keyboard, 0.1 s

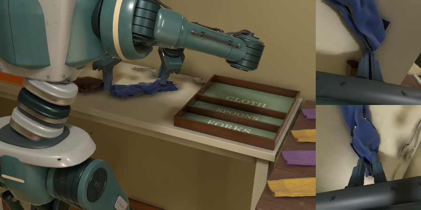R 22 665 1464, -24 92 32, -22 -37 90, 18. L -161 690 1453, -1 100 -1, -43 -1 -90, 2. Base. Camera 719, 0 46 89, 100 -1 0

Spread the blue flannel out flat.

R> d1 f1 q4 L> x2
